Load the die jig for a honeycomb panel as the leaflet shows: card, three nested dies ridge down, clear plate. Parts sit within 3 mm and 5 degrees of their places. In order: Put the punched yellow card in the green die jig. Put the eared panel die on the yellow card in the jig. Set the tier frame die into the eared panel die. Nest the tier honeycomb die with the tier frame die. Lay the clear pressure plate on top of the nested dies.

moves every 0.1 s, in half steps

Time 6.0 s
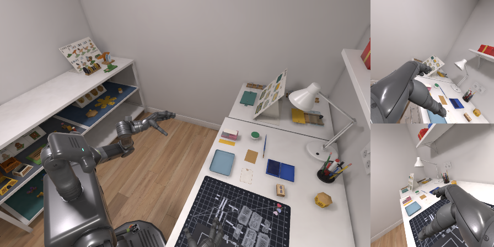C542 R501677310499545589595472515096t515488623i521606624m504606625r487607622l472604602e436716222 L468648419592531478469527409096t515512623i521394624m504394625r487393622l472396602e388709436

R499498502 L499498502
R499494502 L497494500
R497484500e500490503 L497482500e509496482
R498470499e498478503 L496470499e512490469
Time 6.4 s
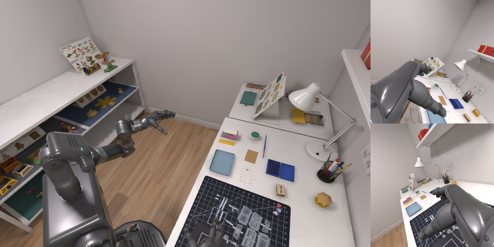C542 R501675310499545589595472515096t515488623i521606624m504606625r487607622l472604602e436715222 L468646419592531478469527409096t515512623i521394624m504394625r487393622l472396602e390708435

R498458499501500498500e497464500 L496458499501500498500e505478465
R497450500e501456498 L497450500e506468469
R497442500e508450496 L499442502e515458471
R499448502e505452497 L500450500e510460475
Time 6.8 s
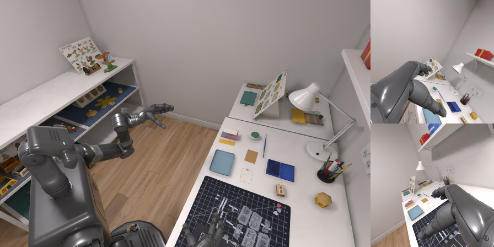C542 R500664310499544590595471515096t515488623i521606624m504606625r487607622l472604602e437706222 L467634419593530478469528409096t515512623i521394624m504394625r487393622l472396602e392701428

R500454500e501454496 L500456500e500462477
R499456502e500454497 L499458502e499462479
R499452502e502452497 L498454503e501460480
R500458503e498456499 L500460503e498464480
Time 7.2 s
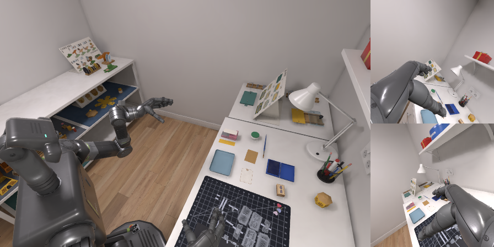C542 R500655310499544590595471515096t515488623i521606624m504606625r487607622l472604602e437696221 L467625419593531478469528409096t515512623i521394624m504394625r487393622l472396602e392693424

R500460503e498456499 L500460503e498464480
R500460503e498456499 L500460503e499464482
R499460502e500456497 L500460503e501464483
R499460502e500456497 L500460503e501464483
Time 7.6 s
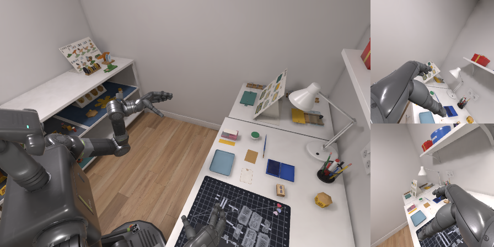C542 R500647310499544590595471515096t515488623i521606624m504606625r487607622l472604602e437687221 L467617419593531478469528409096t515512623i521394624m504394625r487393622l472396602e392685420

R500458503e500454497 L500460503e504462483
R500460503e500456497 L500462503e502464481
R500460503e500456497 L500462503e505464481
R502462501e500456497 L500462503499500502500e507466478
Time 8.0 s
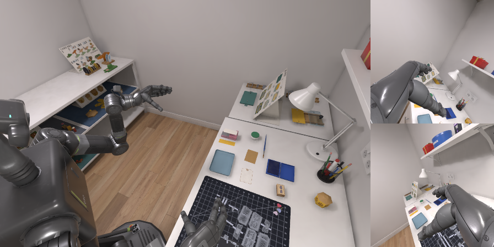C542 R501638310499544590595471515096t515488623i521606624m504606625r487607622l472604602e437677220 L468609419593531478469528409096t515512623i521394624m504394625r487393622l472396602e393678416

R502466501499500502500e494458498 L500468503e504470475
R499478502e490466497 L500480503e498480473
R498490503e492480497 L500492503e502494478
hold
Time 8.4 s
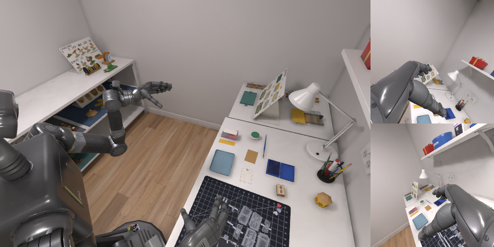C542 R501635310499545589595472515096t515488623i521606624m504606625r487607622l472604602e435670220 L468605419592531477469527409096t515512623i521394624m504394625r487393622l472396602e393673411

hold
hold
hold
R496498512501498508500 L501522508496498505500e481506508
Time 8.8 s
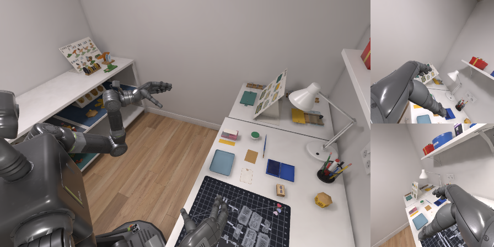C542 R501635310498545589595473515096t515488623i521606624m504606625r487607622l472604602e436670219 L468606419592531478469527409096t515512623i521394624m504394625r487393622l472396602e394673411

R492500519503494518500 L504548514494498511500e468516505
R490500525505492522500 L505572519492498514500e461526494
R490502528506492525500 L502584520489496517500
R489504530503492531500 L498598522489496520500
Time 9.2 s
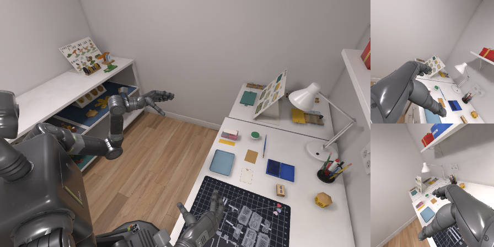C542 R498635316486540591597489520096t515488623i521606624m504606625r487607622l472604602e440668220 L469622423589540478469517407096t515512623i521394624m504394625r487393622l472396602e386679410

R488506531503492535500 L495604519488496521500
R486508530501492537500 L491608518488496521500
R488510528501494537500 L486608514490496523500
R488510524500496538500 L482608513490496523500
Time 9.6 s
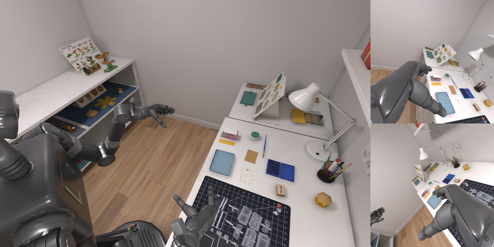C542 R495637322471533590596515525096t515488623i521606624m504606625r487607622l472604602e447665220 L466646426582552476469505405096t515512623i521394624m504394625r487393622l472396602e375686404

R489512520497498539500 L477606510490496523500e444522481
R492512517494500539500 L472608506490496523500e441520481
R493514515493502538500 L469604503490496523500e443516478
R493516512493504538500 L466604501490496523500e444514474
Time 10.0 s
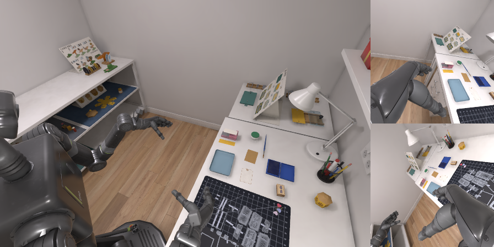C542 R493640325463526589587543524096t515488623i521606624m504606625r487607622l472604602e452660220 L460669427574563474473493404096t515512623i521394624m504394625r487393622l472396602e363690400

R495518509493506538500 L462602500490496523500e444512474
R498518506491508537500 L457602496490496523500e444512474
R498518503490510535500 L451600494491498521500
R500518500488510534500 L448596492491498521500
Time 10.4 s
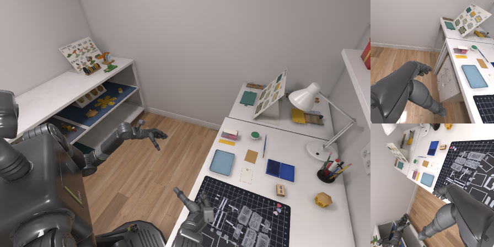C542 R493644325462522590574566515096t515488623i521606624m504606625r487607622l472604602e456657220 L450691425564572471476482404096t515512623i521394624m504394625r487393622l472396602e351692394

R502520497488512534500 L445594489490498523500
R504520495488514534500 L442592487490496523500
R503518492489516533500 L437590486491496521500
R503518490488516531500 L434586483491498521500
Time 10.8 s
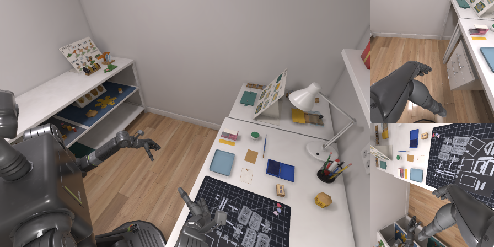C542 R494649324467520592556583502096t515488623i521606624m504606625r487607622l472604602e458653219 L437711422553578467482472406096t515512623i521394624m504394625r487393622l472396602e339693388

R506520487488518531500 L431584481491498521500e445492482
R507520485486520530500 L429580480493498522500
R508520483485520532500 L425578479493498522500
R511516480486520530500 L422574476491500521500
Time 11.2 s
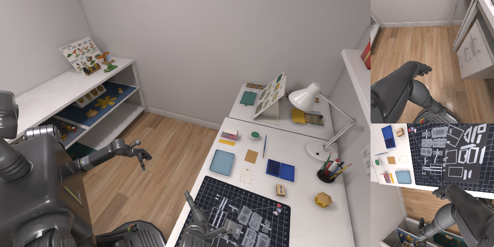C542 R496653320476523594535593487096t515488623i521606624m504606625r487607622l472604602e459650217 L421728417540584463489464407096t515512623i521394624m504394625r487393622l472396602e327691383

R512518479488522528500 L420572475491500521500
R510518477486524527500 L419566474493498522500
R510516475484526526500 L416562471493498522500
R511514473486526524500 L412558469491500521500
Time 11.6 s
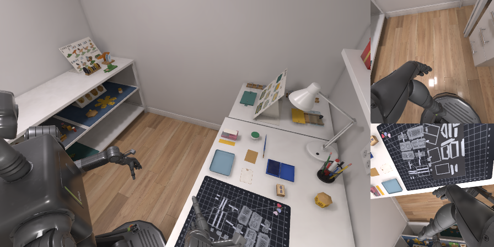C542 R498657314488528595512596473096t515488623i521606624m504606625r487607622l472604602e459645215 L403742411527587458496458410096t515512623i521394624m504394625r487393622l472396602e317687377

R511514470488526524500 L410556469491500521500e451472484
R511514470488526524500 L408550468491500521500
R511512470487526523500e496488492 L407546466491500521500
R510510475488522518500 L405544465493500522500
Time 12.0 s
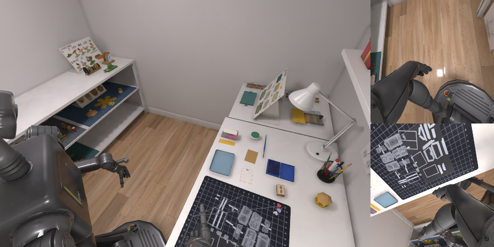C542 R501660307501536593490593465096t515488623i521606624m504606625r487607622l472604602e458642213 L382753403514587453502452412096t515512623i521394624m504394625r487393622l472396602e307681373

R510506477490520515500 L405538465493500522500
R509506479492518514500 L409532466492500519500
R508506481493518512500 L414526470492500519500
R504502488 L424520473495500516500e471472492
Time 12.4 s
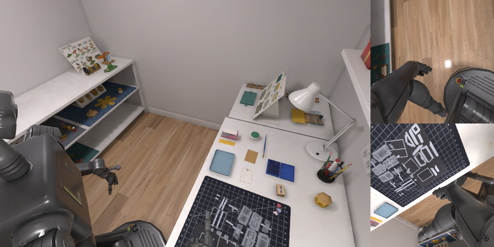C542 R502662302509541591477590462096t515488623i521606624m504606625r487607622l472604602e458640211 L363759396502585448510448415096t515512623i521394624m504394625r487393622l472396602e299675369

R501500498498504503500 L439514477494500513500
L464508487
hold
hold
hold
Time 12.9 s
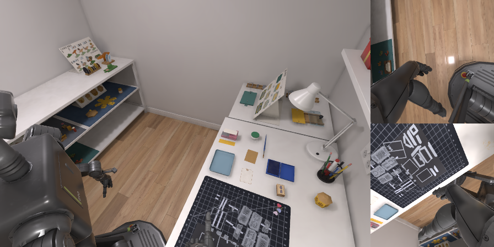C542 R502662302510541591476589462096t515488623i521606624m504606625r487607622l472604602e458640211 L356761393498585447512447416096t515512623i521394624m504394625r487393622l472396602e296672368

L502500501
hold
R501500506
L502500504
R502498504
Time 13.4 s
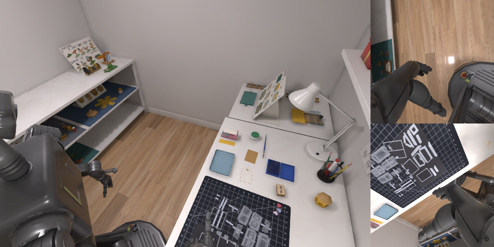C542 R502662303510541591476589462096t515488623i521606624m504606625r487607622l472604602e458640211 L357761393498585447512447416096t515512623i521394624m504394625r487393622l472396602e296672368

hold
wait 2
R500500503499500502500
R500502503496502505500
R500502500494506511500e508476496
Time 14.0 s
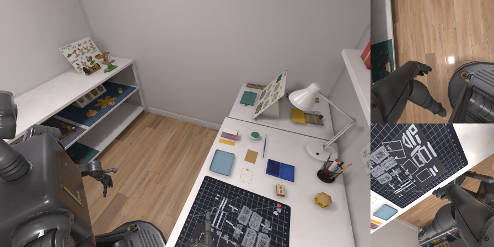C542 R502662302509543590474588461096t515488623i521606624m504606625r487607622l472604602e458639211 L356761393498585447512447416096t515512623i521394624m504394625r487393622l472396602e296672368

R498504496490512515500e509458492
R497506490487518520500e510446490
R499508482484524523500e511434493
R499510469479532527500e504422488
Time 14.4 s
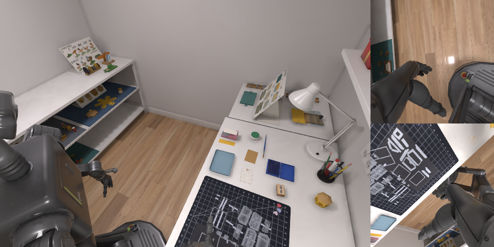C542 R502664300514552584457580458096t515488623i521606624m504606625r487607622l472604602e461628210 L356761393498585447512447416096t515512623i521394624m504394625r487393622l472396602e296672368

R501508454476540530500e500412490
R503508438474550530500e491404485
R505502423472560532500e480396489
R506496405474570530500e467396489
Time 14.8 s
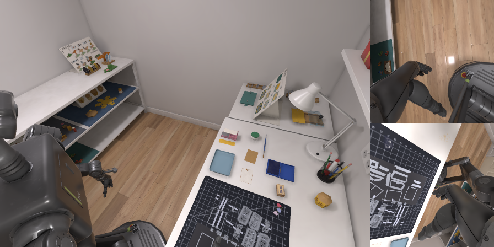C542 R503666286528570565428560466096t515488623i521606624m504606625r487607622l472604602e459609207 L357761393498585447512447416096t515512623i521394624m504394625r487393622l472396602e296672368

R502490394473576527500e454404487
R500482385476582524500e443408488
R494480383478584524500e438418491
R488474380484586520500e430424495
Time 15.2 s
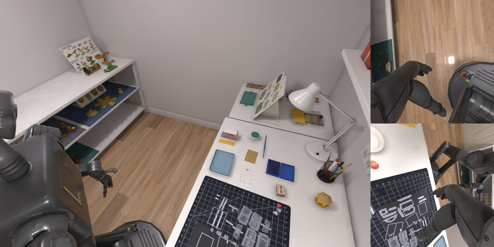C542 R503664260541586531409541507096t515488623i521606624m504606625r487607622l472604602e448589205 L356761393498585447512447416096t515512623i521394624m504394625r487393622l472396602e296672368

R481470385488586516500e424432496
R475470396490580513500e426446497
R475472409494572511500e432458499
R474476423498562509500e436466500
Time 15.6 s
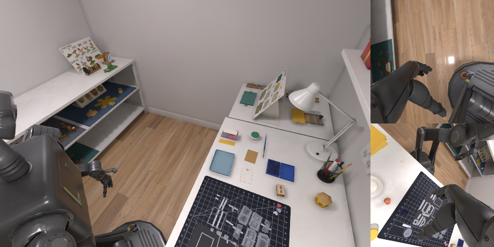C542 R498659235541591499425534556096t515488623i521606624m504606625r487607622l472604602e432577204 L356761393498585447512447416096t515512623i521394624m504394625r487393622l472396602e296672368

R478482441499550504500e450474501
R482486458499536504500e460482502
R489490476500522503500
R496494492499510502500
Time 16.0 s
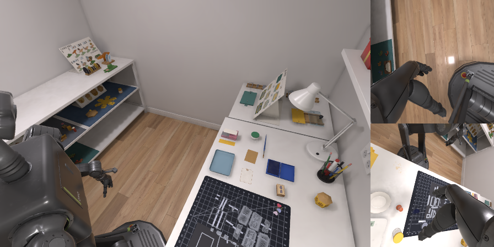C542 R493656225537592488443532575096t515488623i521606624m504606625r487607622l472604602e424574205 L357761393498585447512447416096t515512623i521394624m504394625r487393622l472396602e296672368

hold
hold
hold
hold
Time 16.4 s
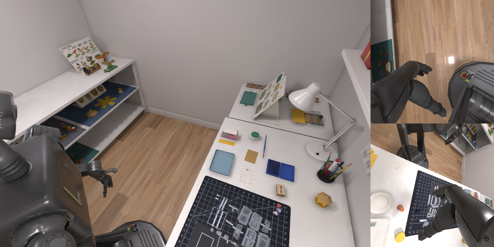C542 R494656225536592487444533576096t515488623i521606624m504606625r487607622l472604602e424573205 L357761393498585447512447416096t515512623i521394624m504394625r487393622l472396602e296672368

B503503502
B510509507
B518517514
B525524520
